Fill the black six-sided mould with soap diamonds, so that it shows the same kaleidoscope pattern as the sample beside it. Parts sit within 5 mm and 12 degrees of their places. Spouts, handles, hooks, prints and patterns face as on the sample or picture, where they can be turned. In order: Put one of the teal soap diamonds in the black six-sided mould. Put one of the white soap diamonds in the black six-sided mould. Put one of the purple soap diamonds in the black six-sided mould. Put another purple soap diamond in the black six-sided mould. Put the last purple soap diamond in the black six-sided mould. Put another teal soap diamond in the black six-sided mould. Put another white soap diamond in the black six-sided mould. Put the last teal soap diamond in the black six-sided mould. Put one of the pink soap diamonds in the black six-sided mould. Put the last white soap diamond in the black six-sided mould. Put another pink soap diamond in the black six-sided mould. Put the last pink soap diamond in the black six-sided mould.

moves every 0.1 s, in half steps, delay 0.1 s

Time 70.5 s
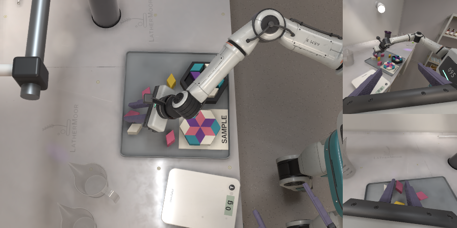C572 R472867373437575518527500596034e568796411 L573809298470536588584467542128e614851209

R500510500
hold
hold
R500500500500500500487
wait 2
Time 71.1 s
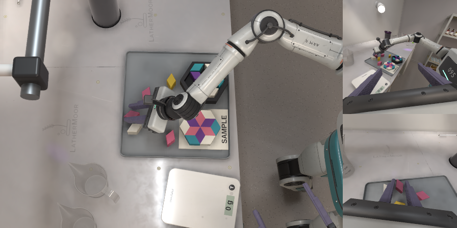C572 R472868373436575518527500596034e568797410 L573808298470536588584467542128e614851209

hold
hold
hold
R500498500
R500486500500500500495
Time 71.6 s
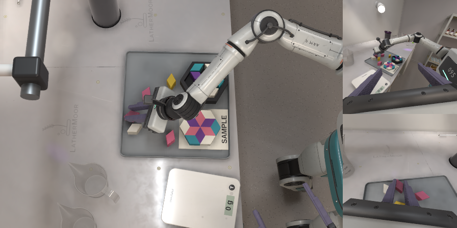C572 R472868373437575518527500596025e568797410 L573808298470536588584467542128e614851209

R502468501
R509442504500504500500
R520426509500508500500
R550444520500518500500
